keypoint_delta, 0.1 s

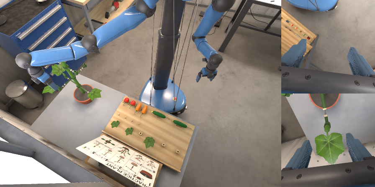R -558 788 510, 1 100 3, 83 1 -56, 78. L 468 994 678, 0 100 0, 100 0 9, 94. Base. Camera 1158, -2 87 49, 100 2 0

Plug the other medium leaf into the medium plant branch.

R517477479493499492496500496 L500500500 B500500500
